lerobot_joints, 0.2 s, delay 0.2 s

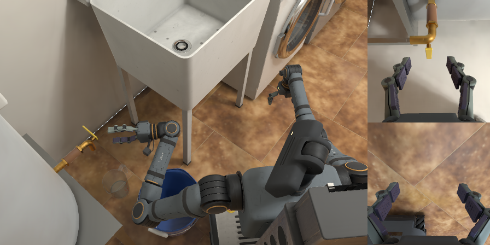R joints 50 0 51 0 -101 0, 640 -216 293, 0 0 -100, 0 -100 0, 106. L joints -4 51 122 -44 -114 -17, 383 564 540, 0 100 0, -1 0 100, 70. Torso joints 139. Camera -239 305 1574, 53 -1 -85, -8 -100 -3
{"right_j1.pos": 49.9, "right_j2.pos": 0.0, "right_j3.pos": 50.7, "right_j4.pos": -0.1, "right_j5.pos": -100.6, "right_j6.pos": 0.0, "right_grip.pos": 100, "left_j1.pos": -4.0, "left_j2.pos": 50.7, "left_j3.pos": 121.6, "left_j4.pos": -43.8, "left_j5.pos": -114.1, "left_j6.pos": -16.7, "left_grip.pos": 66, "t1.pos": 139.3}

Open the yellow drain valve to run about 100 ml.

{"done": true}
